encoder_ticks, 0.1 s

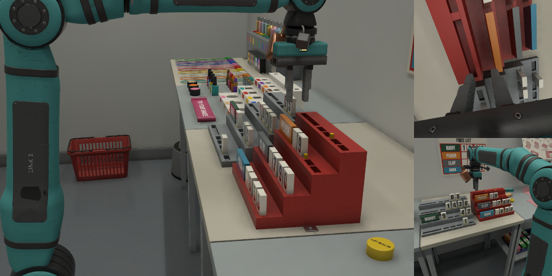R joints -23 1 91 -1 89 -85, 615 234 189, 0 -1 -100, -95 -30 0, 26. Camera 624 -823 432, -19 93 -31, 98 20 -1
1785,2054,3083,2042,3056,1086,26

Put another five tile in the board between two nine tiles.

1719,2079,3055,2046,3058,1152,26
